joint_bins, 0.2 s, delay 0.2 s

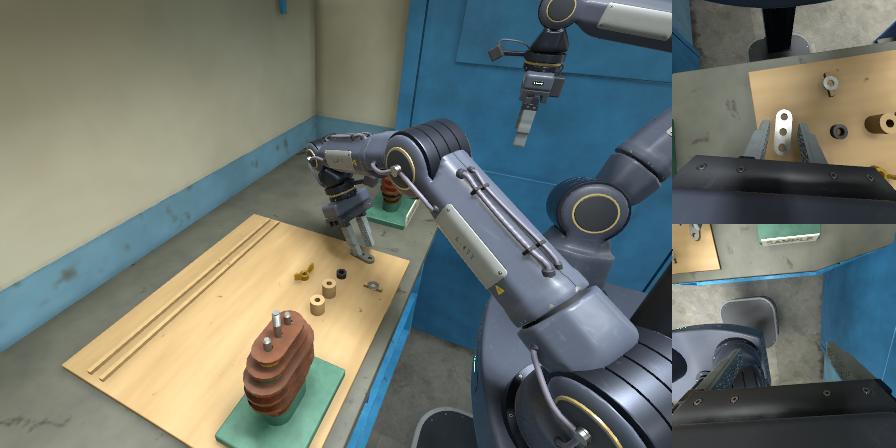R joints -3 -31 -3 113 -22 97 -2, 199 -321 288, 0 0 -100, 0 -100 0, 110. L joints -37 77 -11 43 4 99 20, 455 -106 45, -48 13 -87, 27 96 0, 36. Torso joints 501. Base. Camera 250 502 534, 34 -76 -56, -91 -42 2

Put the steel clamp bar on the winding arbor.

128 128 128 128 128 128 128 255 128 129 128 127 128 128 128 31 128 128 128 128
